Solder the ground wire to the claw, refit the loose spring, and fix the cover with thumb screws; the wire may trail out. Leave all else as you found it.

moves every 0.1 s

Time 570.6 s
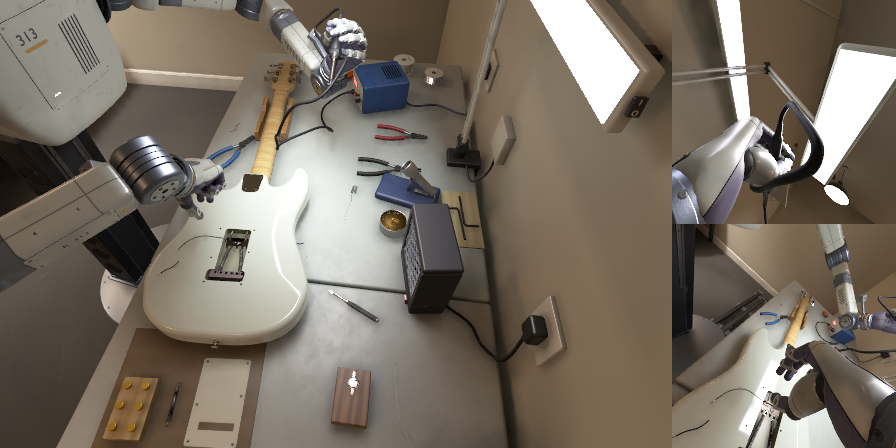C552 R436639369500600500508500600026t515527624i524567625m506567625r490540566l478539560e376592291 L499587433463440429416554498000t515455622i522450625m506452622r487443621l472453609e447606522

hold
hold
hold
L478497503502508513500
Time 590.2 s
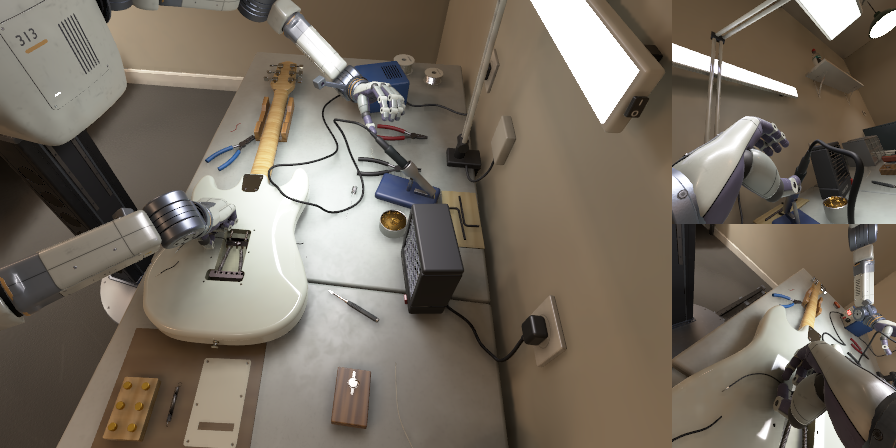C552 R436664368500600500508500600000t518537607i518556609m506543575r490540566l479539560e376602293 L526639430519535408459588525046t515484624i521423625m504423625r487422622l472420609e451604517

Ri501495499
Rt500501499
Rt500503499
R500501500t500504500
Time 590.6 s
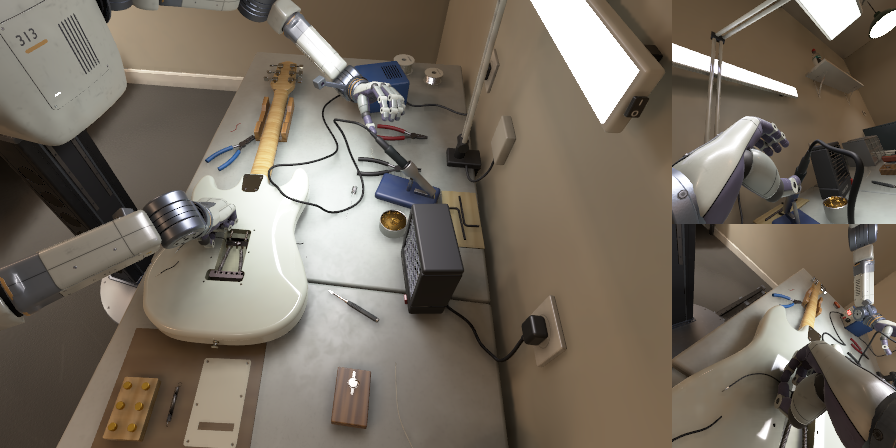C552 R436664368500600500508500600000t518539606i519552608m506543575r490540566l479539560e376602293 L526639430518535408459588525046t515484624i521423625m504423625r487422622l472420609e451604517

Rt500504500i500499500
Rt500501499i500498499m500500499r500500499
Rt500501498i500496498m500500497r500500497l500501498
Rl501500497
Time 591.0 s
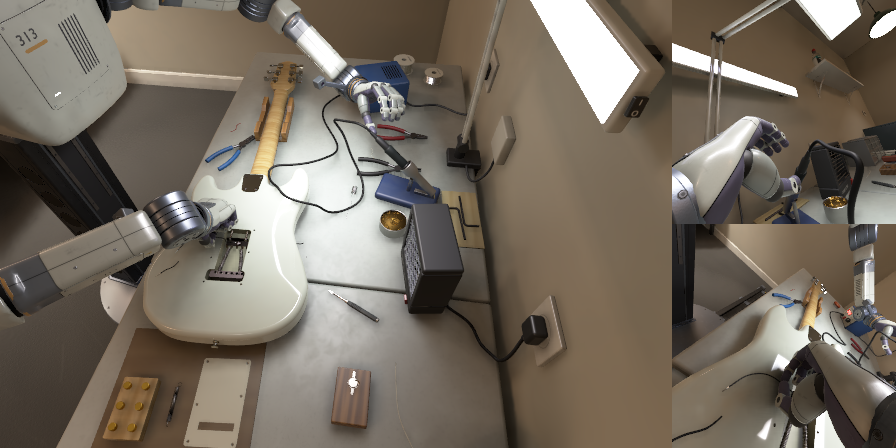C552 R436664368500600500508500600000t517540606i519552608m507543573r490540565l479539559e376603293 L526639430518535408459588525046t515484624i521423625m504423625r487422622l472420609e451604517

Rt501502499m500500497r500500497l501500497
R499500500m500500497r500500497l500501498
R498500500
R497501500m500501498r499501498l500501499
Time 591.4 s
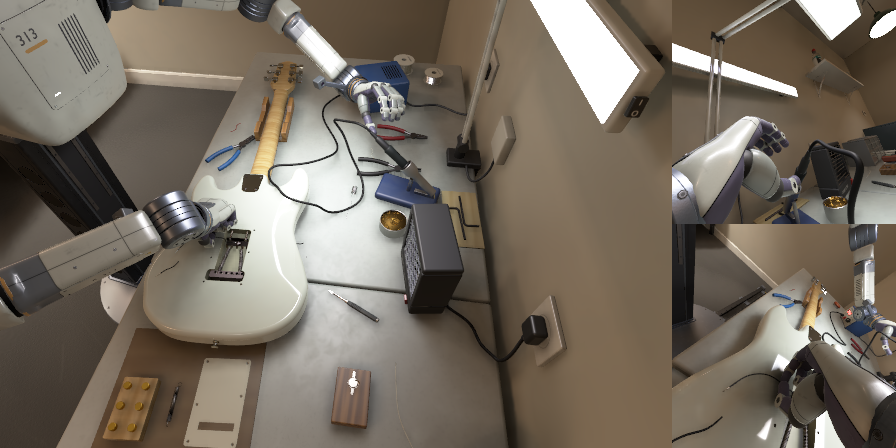C552 R436664368500600500508500600000t518539606i519551608m507543570r491540562l479540556e375603293 L526639430519535408459588525046t515484624i521423625m504423625r487422622l472420609e451604517

R497501500l500500499
hold
R499501500t500503499
Rt501504498i501496498m500500499r500501499l500500499
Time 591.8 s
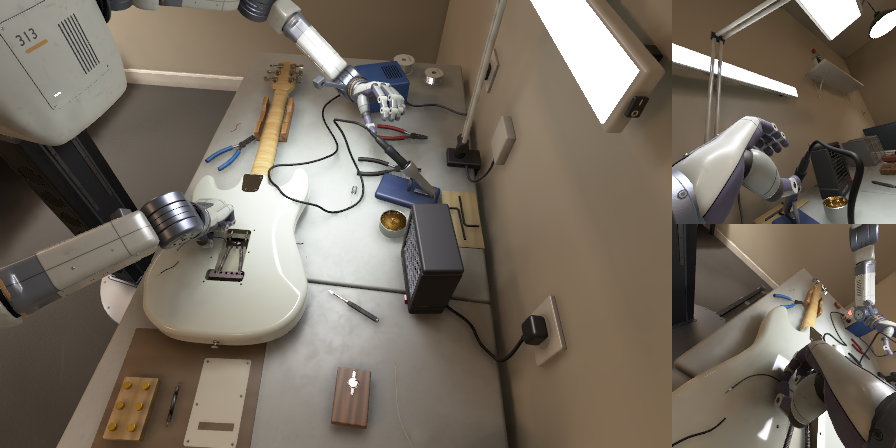C552 R435665368500600500508500600000t518540606i519551608m507544568r490541560l478540555e375603292 L526639430519535408459588525046t515484624i521423625m504423625r487422622l472420609e451604517

Rm500500497r500501498l500501498
Rr500501498
Rt500504498m500500498r500501498
Rm500500499l501500499 Lt500497500i500502500m500502500r500503500l500503500
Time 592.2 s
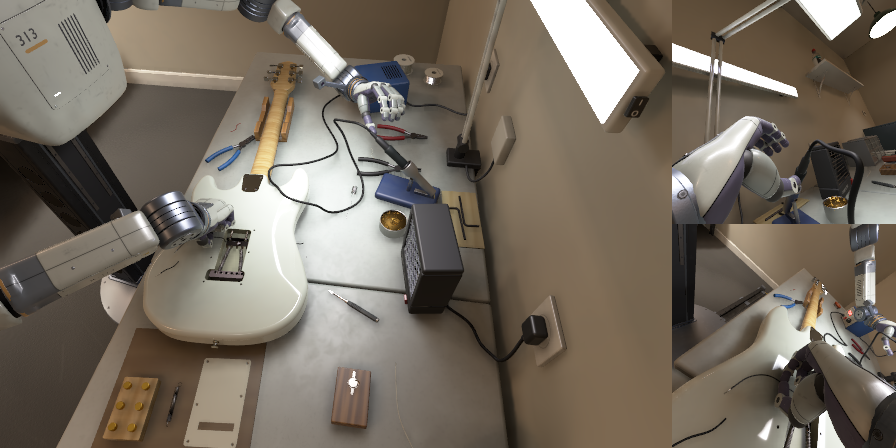C552 R435665368500600500508500600000t518540606i520550607m507544566r490542558l478541553e375603292 L526639430519535408459588525046t515484624i521423625m504423625r487422622l472420609e451604517

Rm500500499 L503502498500502502500t500493500i500503500m500501500r500504500l500504500
L507504495499504505500t500499500i500501500r500502500l500502500
L512508490498508509500t500491499i500505500m500503500r500502500l500502500
L516510486498511511500t500501500i500501500m500501500r500501500
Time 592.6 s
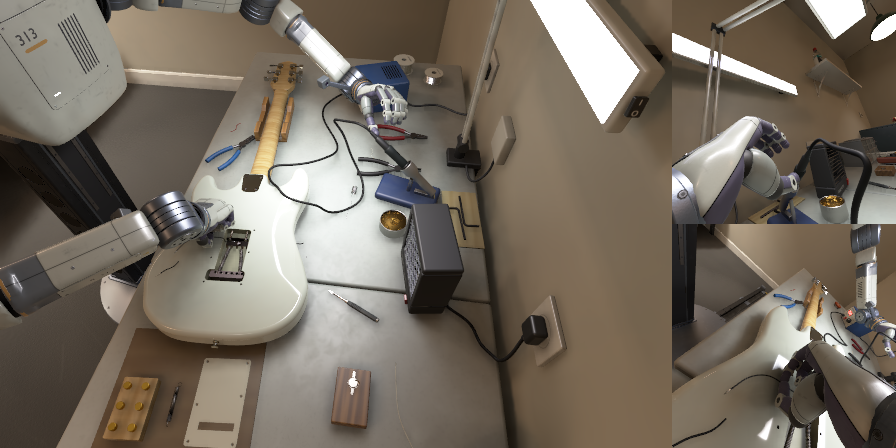C552 R435665368500600500508500600000t517540606i520550607m507544565r490543558l479541552e375603292 L528641429512535407456586526038t515479624i521426625m504425625r487425622l472423609e453605512

L515511482498511511500t500494500i500503500m500502500
L513512478499509510500t500503500i500499500
L507512476499506507500t500503500
L503510475
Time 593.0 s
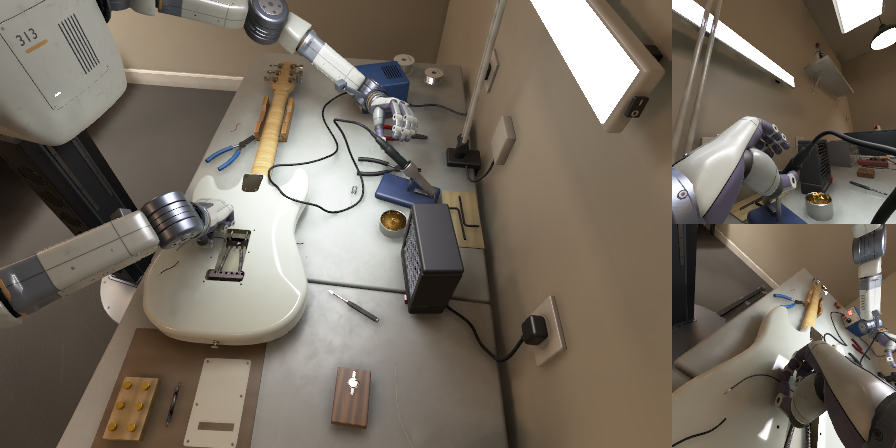C552 R435665368500600500508500600000t517540606i520550607m507544565r490543558l479541552e375603292 L532645421496533406449580531036t515478624i521427625m504427625r487426622l472424609e458610494

L500509476
L500508477
L500506483
L500504490
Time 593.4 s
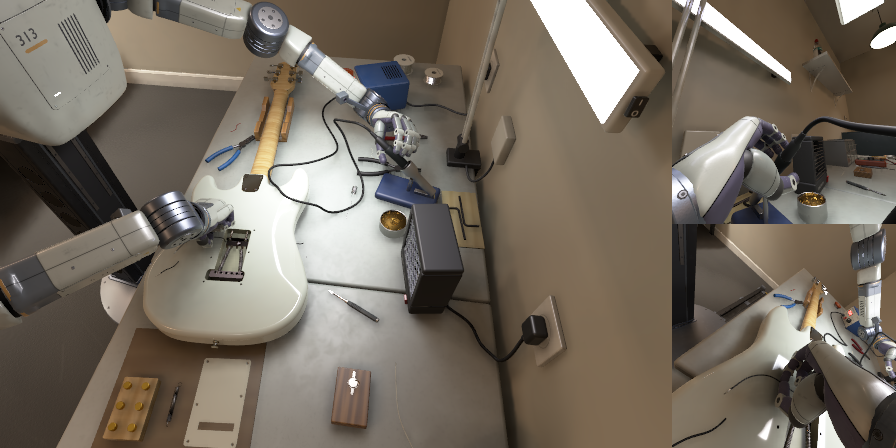C552 R435665368500600500508500600000t517540606i520550607m507544565r490543558l479541552e375603292 L532648413495533406448580531038t515480624i521427625m504427625r487426622l472424609e458613486

hold
hold
hold
Lt500496500i500505500m500505500r500505500l500506500
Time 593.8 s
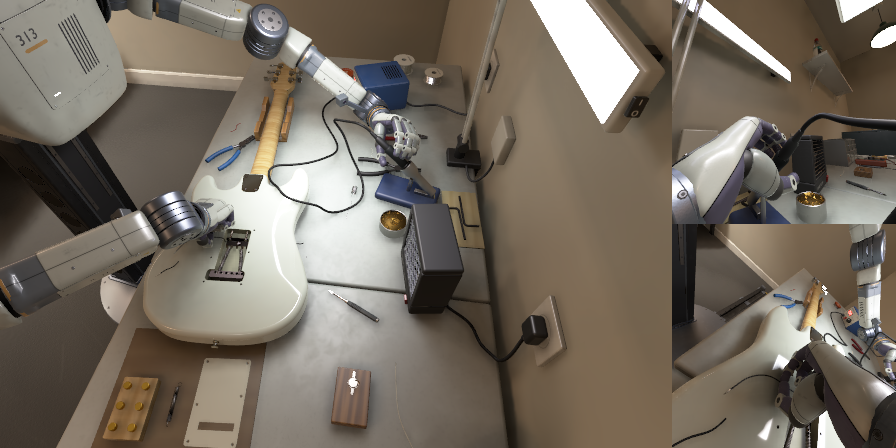C552 R435665368500600500508500600000t517540606i520550607m507544565r490543558l479541552e375603292 L532648412495533406448580531038t515480624i521427625m504427625r487426622l472424609e458614486

hold
Lt500496500i500505500m500505500r500506500l500506500
Lt500497500i500505500m500505500r500506500l500505500
Lt500497500i500505500m500505500r500506500l501505500
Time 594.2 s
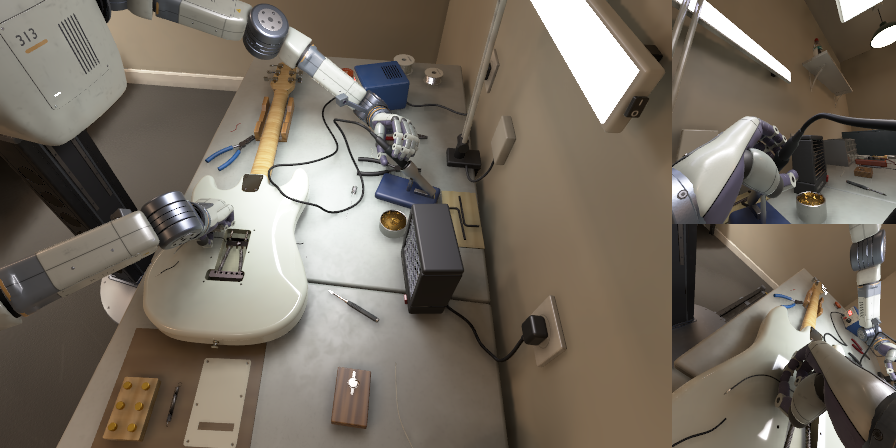C552 R435665368500600500508500600000t517540606i520550607m507544565r490543558l479541552e375603292 L532648412495533406448580531027t515475624i521433625m504433625r487433622l472432609e458614486

Lt500497500i500505500m500505500r500506500l501505500
Lt500497500i500505500m500505500r500506500l500505500
Lt500496500i500505500m500505500r500506500l500504500
Lt500496500i500505500m500505500r500500499l500505500
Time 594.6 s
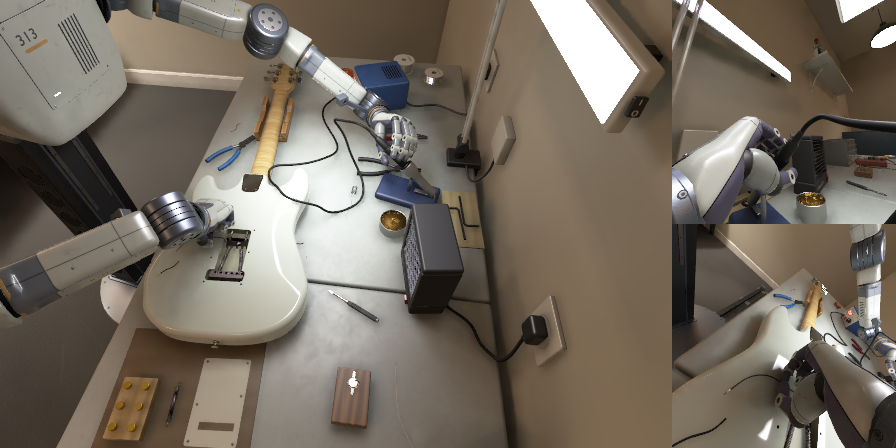C552 R435665368500600500508500600000t517540606i520550607m507544565r490543558l479541552e375603292 L532648412495533406448580531017t515472624i521439625m504440625r487439623l472438609e458613486

Lt500496500i500505500m500505500l500505500
Lt500496500i500505500m500505500l500505500
Lt500496500i500506500m500505500l500505500
Lt499496500i500506500m500501500l500504500
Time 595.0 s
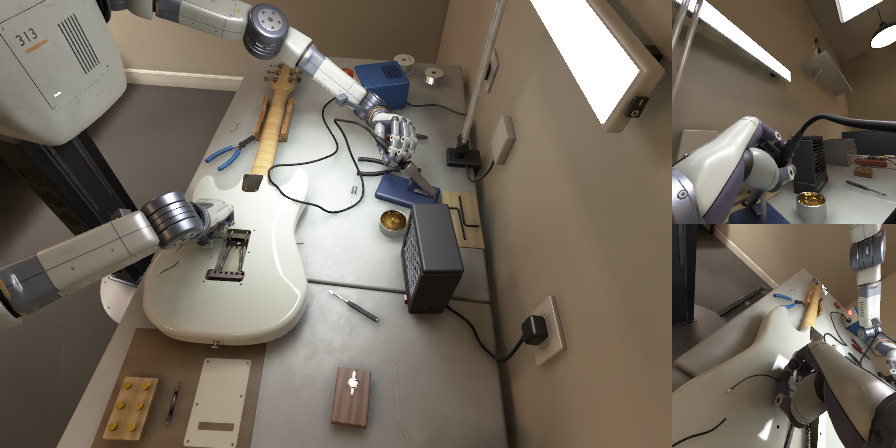C552 R435665368500600500508500600000t517540606i520550607m507544565r490543558l479541552e375603292 L532648412495533406448580531007t516467624i521446626m504445626r487438621l472445609e458614486

Lt500498499i500502499m500502499l500505500
Lt502482494i499510495m501506497r501502499
Lt504466484i498519490m501511495r501504499
Lt507457473i498522487m501514492r501507498l502503499
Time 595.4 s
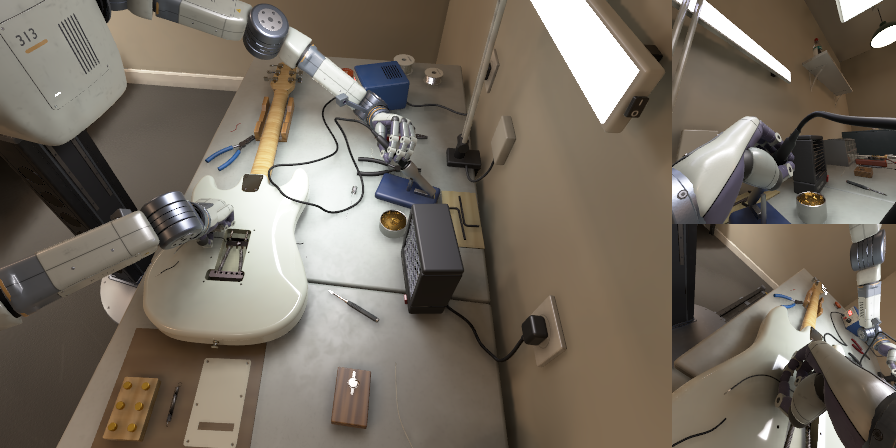C552 R435665368500600500508500600000t517540606i520550607m507544565r490543558l479541552e375603292 L532648412495533406448580531000t516462623i521451624m504447625r488438621l471449609e458614486

Lt506460475i498520489l502504499
Li499521489m501512493r500507498l503504499
Lm502513493
Li498523488m503514493r501507497l505504498
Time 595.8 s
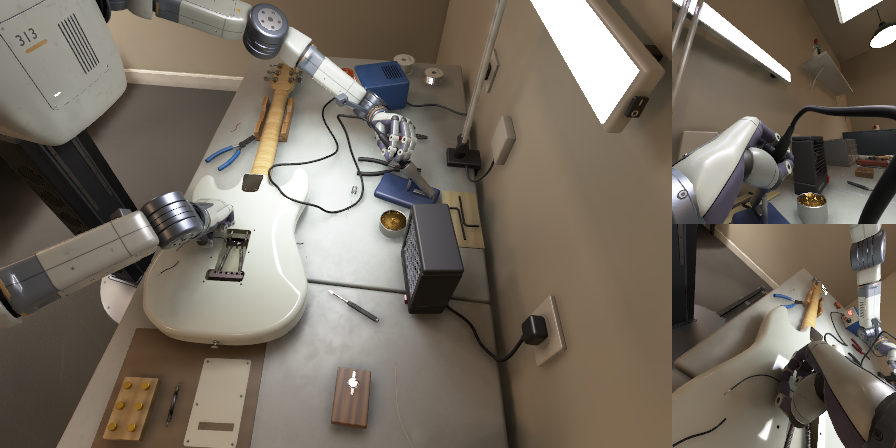C552 R435665368500600500508500600000t517540606i520550607m507544565r490543558l479541552e375603292 L532648412496533406449580530000t516459622i520450624m503449624r487440621l470450609e458614486

Li498524487r501508497
Lm498509495
hold
hold
